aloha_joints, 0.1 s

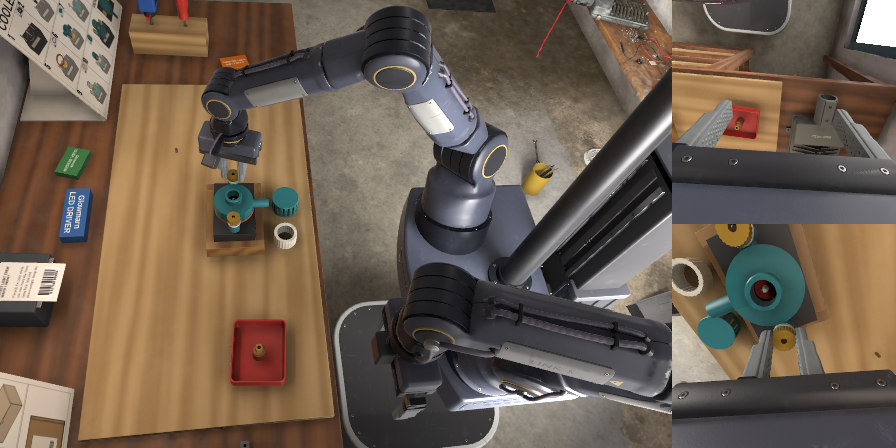R joints -30 46 -52 89 18 56 87, 513 -256 125, -1 0 -100, 96 -30 -1, 24. L joints -27 -9 -8 115 -21 81 23, 296 217 299, 0 0 -100, 0 100 0, 110. Torso joints 513. Base. Camera 490 411 1013, -17 -51 -84, -99 12 12
[-0.470, -0.162, -0.142, 2.009, -0.358, 1.422, 0.408, 1.00, -0.524, 0.811, -0.909, 1.549, 0.318, 0.981, 1.518, 0.22, 0.513, 0.000, 0.000, 0.000]

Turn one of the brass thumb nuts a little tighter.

[-0.470, -0.162, -0.142, 2.010, -0.358, 1.421, 0.408, 1.00, -0.564, 0.853, -0.995, 1.550, 0.410, 1.002, 1.834, 0.00, 0.513, 0.000, 0.000, 0.000]
